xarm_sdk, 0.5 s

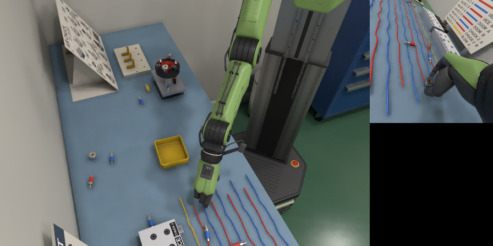R 654 -105 29, 0 0 -100, 99 11 0, 23, tips 15 20 125, 15 73 125, 6 43 74, -10 40 66. Base. Camera 1115 22 927, -60 -27 -76, -42 91 1
arm.set_servo_cartesian([653.7, -105.1, 28.5, -179.9, -0.1, 96.2])
arm.set_gripper_position(206)
arm.move_thumb(14.9, 19.9, 124.6)
arm.move_index(15.3, 73.2, 125.4)
arm.move_middle(6.1, 43.4, 74.0)
arm.move_ring(-10.3, 40.1, 66.0)
base.move(0.0, 0.0, 0.0)

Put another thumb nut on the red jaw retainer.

arm.set_servo_cartesian([654.0, -105.2, 24.8, -180.0, -0.1, 96.2])
arm.set_gripper_position(166)
arm.move_thumb(14.9, 25.9, 124.5)
arm.move_index(15.3, 68.2, 125.4)
arm.move_middle(6.0, 43.3, 73.4)
arm.move_ring(-10.3, 40.1, 65.2)
